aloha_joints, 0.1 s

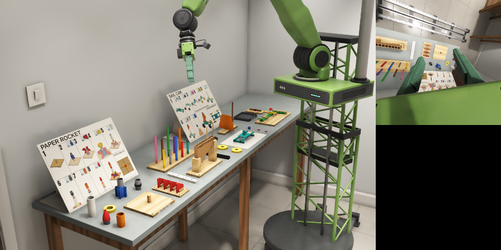R joints 10 30 118 45 34 -11, 755 -31 487, 17 37 -91, 57 72 39, 65. Torso joints 878. Base. Camera 1743 1394 874, -53 -78 -32, -82 57 -3
[0.181, 0.520, 2.066, 0.778, 0.592, -0.195, 0.63, 0.878, 0.000, 0.000, 0.000]

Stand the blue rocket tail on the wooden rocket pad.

[0.203, 0.598, 2.007, 0.921, 0.595, -0.084, 0.59, 0.878, 0.000, 0.000, 0.000]
